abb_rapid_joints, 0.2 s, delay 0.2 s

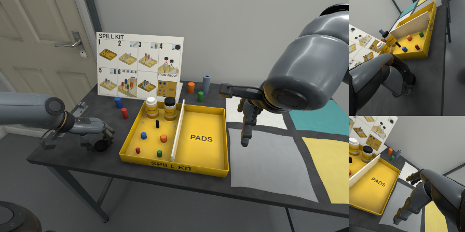R joints 75 61 -46 122 -113 97 -110, 465 -60 214, 0 0 -100, 100 0 0, 96, tips 17 -13 122, 29 106 123, 6 107 125, -18 107 121. L joints 35 125 -62 132 136 -22 -48, 398 386 32, 0 0 -100, -77 64 0, 39, tips 17 -19 123, 26 -74 125, 6 -76 125, -15 -69 121. Torso joints 609. Base. Head 17 43. Camera 130 25 519, 69 22 -69, 30 -95 0
T_ROB_R: MoveAbsJ [74.6,61.3,-45.6,121.8,-113.4,96.8,-110.1], vmax, fine, tool0;
T_ROB_R: g_MoveTo 96.0;
T_ROB_R: Set_thumb [16.8,-12.7,121.9];
T_ROB_R: Set_index [29.1,105.9,123.5];
T_ROB_R: Set_middle [5.6,107.0,124.6];
T_ROB_R: Set_ring [-18.0,106.8,121.1];
T_ROB_L: MoveAbsJ [35.0,125.5,-61.9,131.8,136.4,-22.3,-48.0], vmax, fine, tool0;
T_ROB_L: g_MoveTo 39.0;
T_ROB_L: Set_thumb [17.0,-19.3,123.5];
T_ROB_L: Set_index [26.0,-73.9,124.6];
T_ROB_L: Set_middle [5.6,-75.7,124.8];
T_ROB_L: Set_ring [-14.6,-69.2,121.0];
Set_torso [609.3];
Set_base [0.0,0.0,0.0];
Set_head [17.3,43.4];

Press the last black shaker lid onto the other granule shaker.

T_ROB_R: MoveAbsJ [74.6,61.3,-45.7,121.7,-113.4,96.8,-110.2], vmax, fine, tool0;
T_ROB_L: MoveAbsJ [39.8,130.6,-58.5,132.7,140.5,-28.5,-44.9], vmax, fine, tool0;
T_ROB_L: g_MoveTo 24.2;
T_ROB_L: Set_thumb [18.0,-31.0,121.3];
T_ROB_L: Set_index [26.0,-67.7,123.6];
T_ROB_L: Set_middle [5.6,-70.7,123.7];
T_ROB_L: Set_ring [-14.7,-69.1,121.0];
